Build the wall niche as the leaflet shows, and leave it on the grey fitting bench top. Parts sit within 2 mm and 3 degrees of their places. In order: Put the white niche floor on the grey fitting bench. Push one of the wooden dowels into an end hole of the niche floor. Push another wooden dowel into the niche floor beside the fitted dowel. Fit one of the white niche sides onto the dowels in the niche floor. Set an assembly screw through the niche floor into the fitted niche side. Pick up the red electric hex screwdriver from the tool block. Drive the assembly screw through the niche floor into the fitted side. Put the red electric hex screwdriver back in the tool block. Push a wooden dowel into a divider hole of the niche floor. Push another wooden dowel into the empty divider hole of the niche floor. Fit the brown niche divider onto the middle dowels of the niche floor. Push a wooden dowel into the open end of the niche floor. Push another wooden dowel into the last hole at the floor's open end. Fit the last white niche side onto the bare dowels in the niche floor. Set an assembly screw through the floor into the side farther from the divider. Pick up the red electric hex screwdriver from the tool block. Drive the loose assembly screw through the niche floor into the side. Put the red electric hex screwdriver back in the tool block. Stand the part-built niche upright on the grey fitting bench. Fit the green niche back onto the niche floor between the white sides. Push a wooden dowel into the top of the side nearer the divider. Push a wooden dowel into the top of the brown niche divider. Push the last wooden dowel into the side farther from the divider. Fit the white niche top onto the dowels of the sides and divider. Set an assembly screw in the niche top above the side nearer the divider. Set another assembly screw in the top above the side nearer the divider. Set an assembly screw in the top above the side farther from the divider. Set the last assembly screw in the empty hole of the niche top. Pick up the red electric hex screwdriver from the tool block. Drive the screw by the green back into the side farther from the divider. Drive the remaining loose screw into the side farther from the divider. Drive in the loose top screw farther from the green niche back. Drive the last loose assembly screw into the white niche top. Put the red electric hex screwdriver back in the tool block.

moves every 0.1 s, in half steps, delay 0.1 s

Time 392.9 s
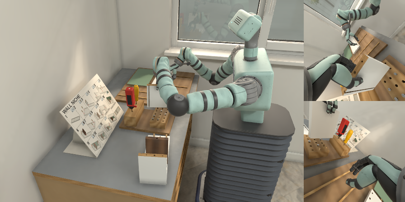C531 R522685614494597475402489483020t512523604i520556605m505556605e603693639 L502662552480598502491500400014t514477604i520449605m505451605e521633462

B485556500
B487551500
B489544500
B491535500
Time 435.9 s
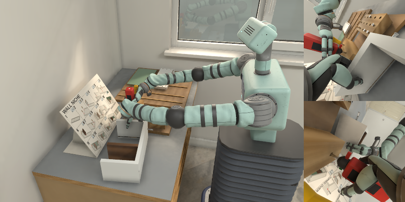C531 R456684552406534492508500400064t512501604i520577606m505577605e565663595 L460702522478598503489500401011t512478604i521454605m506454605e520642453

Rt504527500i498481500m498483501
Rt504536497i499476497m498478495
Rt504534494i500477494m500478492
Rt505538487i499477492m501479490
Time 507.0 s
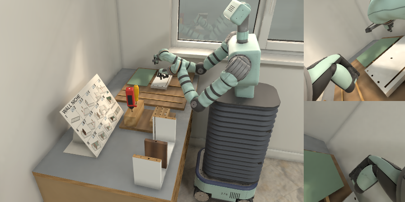C531 R499698722483593533473464589000t518537567i514541605m505537563e583688672 L509693643483593532590528466000t518463567i514459605m505463563e561694557

B501490500
hold
L502496494
hold
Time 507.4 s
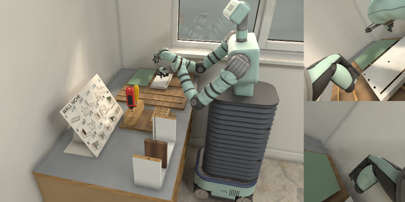C531 R499698725483593533473464589000t518537567i514541605m505537563e584688677 L510693646483593532590528466000t518463567i514459605m505463563e562694563

hold
hold
hold
hold
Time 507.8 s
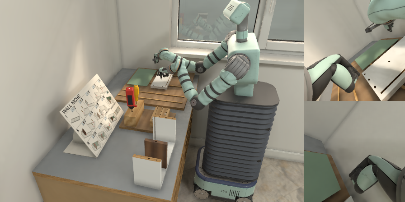C531 R499698725483593533473464589000t518537567i514541605m505537563e584688677 L509693646483593532590528466000t518463567i514459605m505463563e562694563

hold
R501514498 L485504502e479486492
R500532500 L467512508e458470485
R499532502 L449520513e446458484
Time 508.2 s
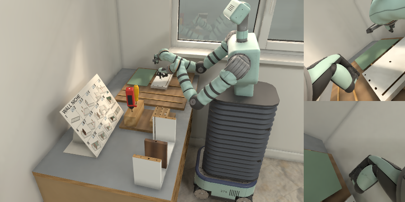C531 R499701725483593533473464589000t518537567i514541605m505537563e584689677 L507694647483593532590528466000t518463567i514459605m505463563e560693562

R501526502 L436526516e448454495
R502514501 L427528518e460460510
L425528519e469462523
L431526517502498501500e476466527
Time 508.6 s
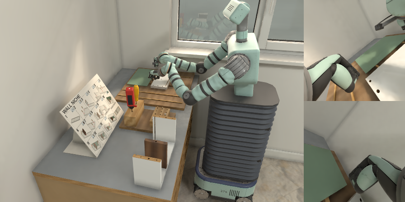C531 R499706726483593533473464589000t518537567i514541605m505537563e585690678 L492701651483593532590528466000t518463567i514459605m505463563e550684561

L443520514
L460514510
L476508506
R502496499502500501500 L489502501
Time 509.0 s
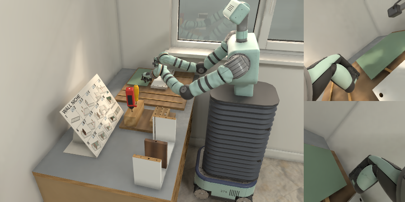C531 R499706726483593533473464589000t518537567i514541605m505537563e585690678 L480705654483593532590528467000t518463567i514459605m505463563e546678567

L498498499
hold
hold
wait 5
R507510514
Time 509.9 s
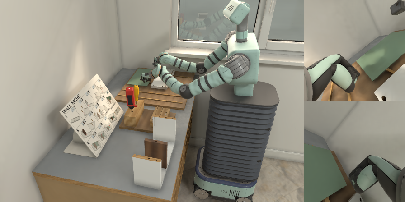C531 R499706726483593534473463589000t518537567i514541605m505537563e586690678 L479706654483593533590528467000t518463567i514459605m505463563e545677568

R511522530500498500500
R512526534
R512526534498496501500
R507516520496494501500
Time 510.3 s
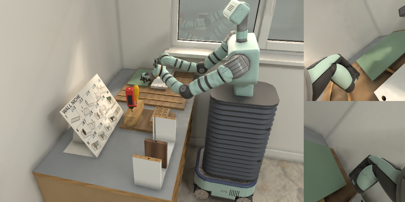C531 R500710731483593533472463589000t518537567i514541605m505537563e588691681 L479706654483593533590528467000t518463567i514459605m505463563e545677568

R503504505494492500500e509500521
R502500499494490500500
R502498499494490500500e509498521
R502498499494492500500
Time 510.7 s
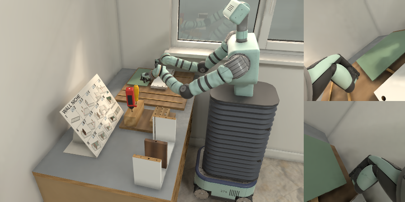C531 R501713734481594528467467588000t518537567i514541605m505537563e590692686 L479706654483593533590528467000t518463567i514459605m505463563e545677568

R502498501493492502500
R502500499493490502500
R502500499494492500500 L502500499
R502500499494492500500 L506516502
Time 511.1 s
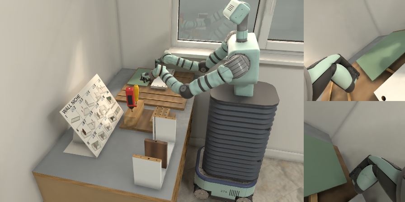C531 R501714734478595522461471587000t518537567i514541605m505537563e592692688 L479706654483593533590528467000t518463567i514459605m505463563e545677568

R502500499494490500500 L509534506
R502500501494492500500 L506538508
R502500501494492500500 L505534505
R502502499 L506524502
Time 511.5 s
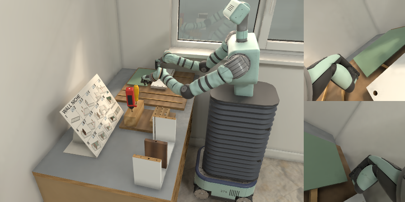C531 R501715734477596516456475586000t518537567i514541605m505537563e594692690 L480712656483593533590528467000t518463567i514459605m505463563e547678570

R501504498 L504512499500498500500
R501504498 L501506498
R503504497 L501504498
L502500499
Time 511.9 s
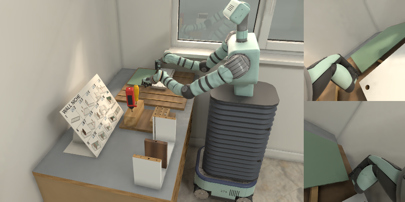C531 R501717734477596514454477585000t518537567i514541605m505537563e594693691 L480717656483593532590528468000t518463567i514459605m505463563e548679571

L503500497
Ri500499500 Li500501500
hold
L501498498
R501494498 L501496498i500502499
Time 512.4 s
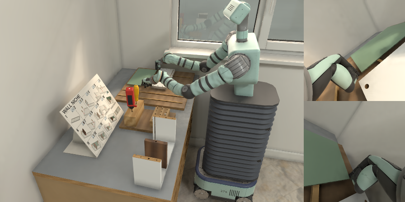C531 R501717734477596514454476585000t518537567i514540605m505537563e594693691 L480717656482593532590528468000t518463567i514459605m505463563e549679571

R499492496i500499500 L502494501
R500492494 L503492503i500502499
R500492492i500501500 L505492505i500501500
Li500499501
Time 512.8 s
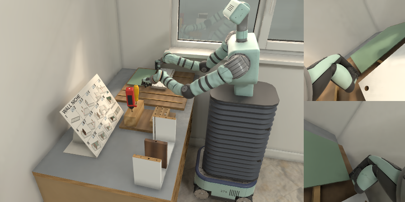C531 R501716733477596514454477586000t518537567i515539604m505537563e594693690 L480717657483593532590528468000t518463567i515461604m505463563e549679571

R501496496
hold
hold
R502496494 L504498501
R502496492 L505498503
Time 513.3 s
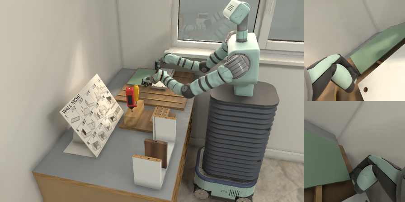C531 R501716733477596514454477586000t518537567i515540604m505537563e594693690 L480716657483593532590528468000t518463567i515461604m505463563e549679572

R503498490 L506498502
R503498490i499503501 L506498502
R501496490 L505498503
R501498490i500501501 L505496503
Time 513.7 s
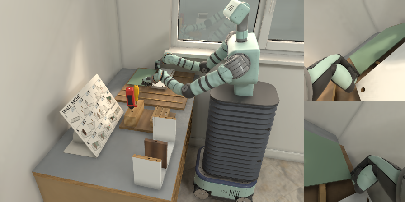C531 R501716731477596514454477586000t518537567i514543605m505537563e594693689 L481717658483593532590528468000t518463567i515461604m505463563e549679573

R500498492500498500500i500498500
Ri501495499 L504498501
Ri501493498 Li499498501
Ri501492498
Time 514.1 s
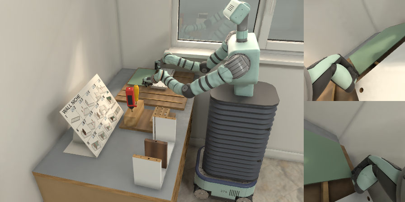C531 R501716730477596514453476585000t518537567i513549607m505537563e594693689 L482717659483593532590528468000t518463567i515461604m505463563e549679573

Ri501491498 L502496501
R500496500i502491497 L501496498
R501496504i502490497 L497496495
R502496507i502490497 L498496493i499500500
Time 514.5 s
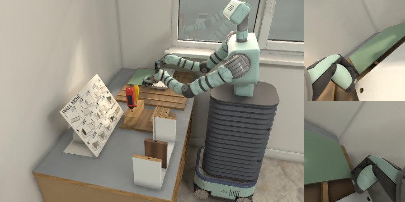C531 R501716731477596514453477585000t518537567i513546606m505537563e594693689 L481717659483593532590528468000t518463567i514459605m505463563e549679573

R502496507 L498494493i500501500
R503494505i501491497 L500494494
R502492501i501493497 L501494496
Ri500497499
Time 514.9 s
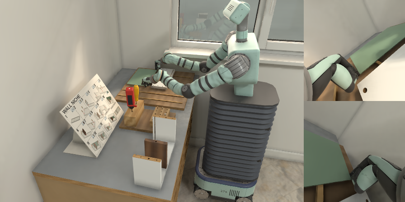C531 R501716732477596514453477585000t518537567i515537603m505537563e594693690 L481716658483593532590528468000t518463567i514459605m505463563e549679572

Ri499500500
Ri500501500
Ri500501500
Ri499503501
Ri499504502 L502494499
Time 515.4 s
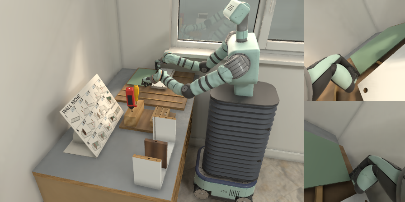C531 R501716732477596514453477585000t517537567i515537603m505537563e594693690 L480716658483593532590528468000t518463567i514460605m505463563e549679572

L504494501
R501496496i500502501 L505494503
R502496492 L507496504
R501496490i500499500 L507498504
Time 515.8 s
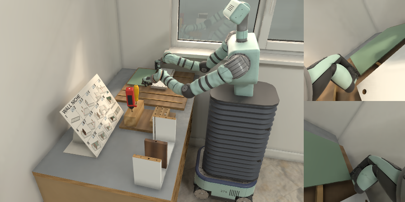C531 R501716732477596514453477585000t518537567i514541605m505537563e594693690 L481716658483593532590528468000t518463567i514460605m505463563e549679573

R501496488 L507498504
R501496488
R499496487
Ri501492498
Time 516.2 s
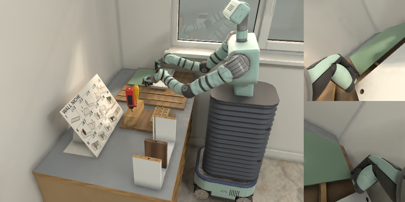C531 R501716731477596514453477585000t518537567i513546606m505537563e594693689 L482716659483593532590528468000t518463567i514460605m505463563e549679573

Ri502490497
R500496492i502489497
Ri502489497
R498494491i501491497 L504494501
R498484485499500504500i502490497 L503484497
R497472479500500506500 L501472490
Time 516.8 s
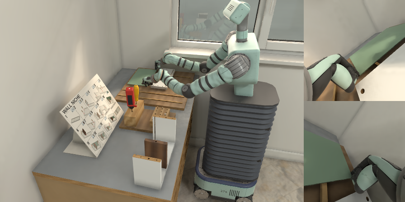C531 R501716730477596514453476585000t518537567i513546606m505537563e594693688 L481716658483593532590528468000t518463567i514460605m505463563e549679573

R496468470502498507500i502488496e498500493 L499466481e487492480
R493466465502498507500i502487496e498498501 L498466477
R494462469500500506500i502487495e497496505 L499462481
R496458476500500506500i502486495e493496502 L499458487
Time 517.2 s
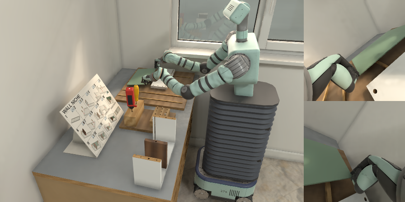C531 R500710726473595515455473585000t518537567i513546606m505537563e594694687 L480710654482593532590528468000t518463567i514460605m505463563e547679568

R498456483500498506500i503485495 L502454494
R498454485500498506500 L502452499
R499452487502500507500i503484494 L504452501
R498452485502498509500i500483493 L506452502
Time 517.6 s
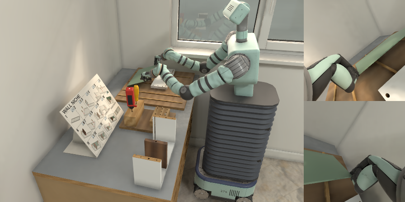C531 R499702724469594516456471585000t518537567i517544606m505537563e593693687 L479702651482593532590528468000t518463567i514460605m505463563e545677565

R498452485500498508500 L506452502
R498452485500498506500i503484493 L503452503
R498454485500498506500e490488508 L503452503
R498454485502498507500i503484493e491488510 L505452503
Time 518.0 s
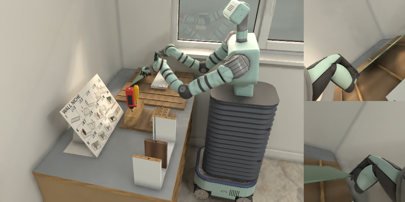C531 R499692723464592517457468584000t518537567i515542605m505537563e592692686 L479692650482593532591528468000t518463567i514460605m505463563e543675565

R500452485502498507500e489490503 L505452503
R500452485500500508500i504483492e488488507 L506450502
R498452485500500508500e486488507 L506450502
R498450483502498507500 L506450500
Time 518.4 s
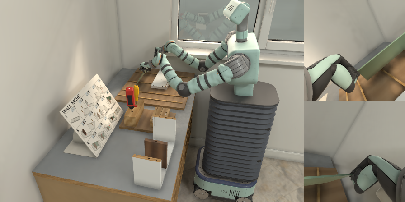C531 R499683722460590519459465584000t518537567i514541605m505537563e590690689 L479682649482593532591528468000t518463567i514460605m505463563e541672565

R497444472502498507500 L504444491e485476496
R496438460500498506500i504483492 L504438478
R496434445500498506500e474478489 L501434463
R494432434500500508500e473474499 L500432452
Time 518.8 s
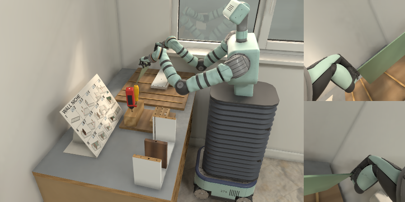C531 R498672718456588520461462584000t518537567i514541605m505537563e586688687 L479671646482593532591528468000t518463567i514459605m505463563e538668563

R496432431502500509500e469472494 L501432449
R496434431502498507500e467470491 L501434449500504500500
R496432431500498506500e465464491 L501432449
R496432431500498506500i504482492e462462486 L503432451
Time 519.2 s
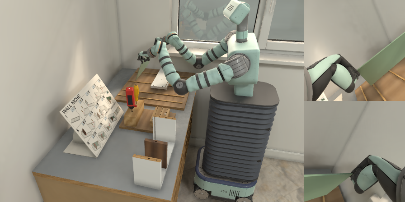C531 R497658706452585521463458583000t518537567i514541605m505537563e580682686 L477657633482593532590528467000t518463567i514459605m505463563e535663556

R496432429500498506500e463460484 L503432449502502499500
R498434435502500507500i501493497e463460474 L496432443
R499434440502500507500i499504502e466462464 L495432441
R499434440500500506500i499507503e466462458 L497434441
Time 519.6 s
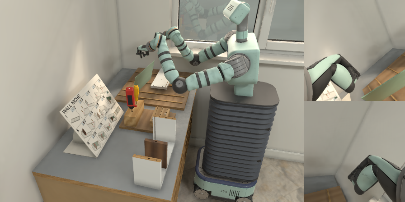C531 R496643691448582522465456583000t517535568i516532602m505537563e573674682 L477643621483593533590528467000t518463567i514460605m505463563e533656549

R499434442500500506500 L499434442
R500436444502502507500i499502501 L499434442500502500500
R502438447502502507500i499502501 L498438446
R501444451502500507500 L498442452
